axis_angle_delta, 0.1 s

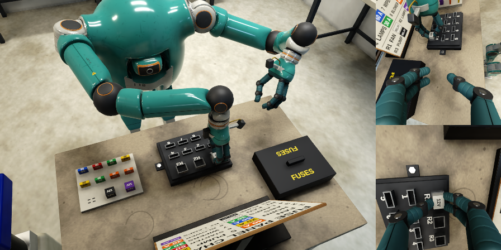R 549 106 61, 12 2 -99, 99 -1 12, 15, tips 0 -16 143, 12 16 146, -12 16 146. L 465 303 152, 28 -56 -78, -96 -10 -27, 32, tips 0 25 145, 12 -24 147, -12 -24 147. Base. Camera 948 -156 814, -57 23 -79, 35 94 1

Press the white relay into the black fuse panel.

right position: 0.1 -0.1 -0.2; rotation: -0.59 0.80 -0.11 0.5; gripper: 0.0; thumb: 0.0 3.2 -2.0; index: 0.0 -2.9 -1.4; middle: 0.0 -2.9 -1.4
left position: 0.1 0.0 0.0; gripper: 3.2; thumb: 0.0 0.0 0.0; index: 0.0 0.0 0.0; middle: 0.0 0.0 0.0
base: 0.0 0.0 0.0
